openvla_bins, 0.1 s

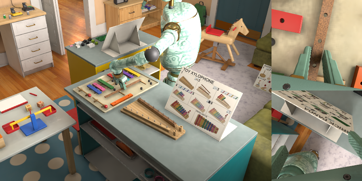R 63 -742 2485, -41 73 54, 10 -55 83, 110. L -90 -24 2042, 22 68 70, 68 41 -61, 22. Base. Camera 1127, 0 -84 -55

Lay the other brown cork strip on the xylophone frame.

128 128 128 128 128 128 255 128 128 128 129 128 128 0 128 128 128
